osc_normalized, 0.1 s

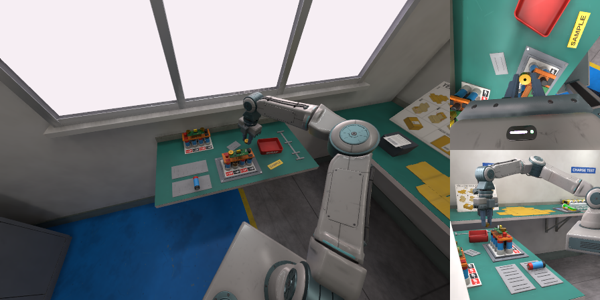R 514 385 125, -1 1 -100, -28 -96 -1, 24. Base. Head 32 50. Camera -11 191 694, 55 34 -76, 53 -85 0

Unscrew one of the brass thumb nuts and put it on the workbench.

[0.035, 0.014, -0.031, -0.003, 0.001, -0.303, 0.67, 0.000, 0.000, 0.000, 0.000, 0.000]
